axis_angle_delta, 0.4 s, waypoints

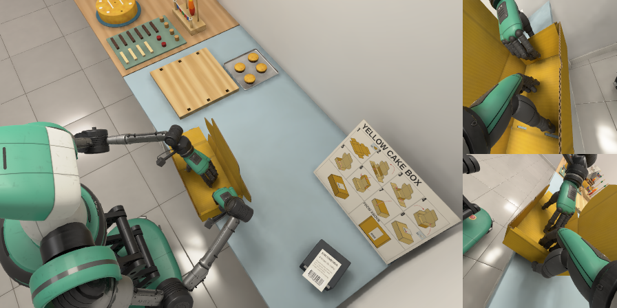R 491 -95 801, -1 -1 -100, -1 100 -1, 28, tips 15 27 124, 21 72 125, 4 69 125, -12 64 122, -28 66 109. L 475 68 777, 1 0 -100, -45 89 0, 92, tips 16 9 124, 21 -105 124, 5 -91 125, -13 -100 122, -28 -100 105. Base. Camera 330 -482 1965, 22 43 -88, 88 -47 -1

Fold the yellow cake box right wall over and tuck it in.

right position: 0.7 -0.1 -0.8; rotation: 0.31 -0.25 -0.92 2.5; gripper: 2.3; thumb: 0.1 0.5 -0.1; index: 0.0 -0.2 0.0; middle: 0.0 0.0 0.0; ring: 0.0 0.0 -0.1; little: 0.0 0.2 0.0
left position: -0.1 0.1 0.3; rotation: 0.73 0.68 0.09 2.8; gripper: 9.6; thumb: -0.1 0.0 0.0; index: 0.0 0.3 0.1; middle: -0.2 -2.8 -0.2; ring: 0.0 -0.2 0.0; little: 0.0 -0.1 0.0
base: 0.0 0.0 -0.1
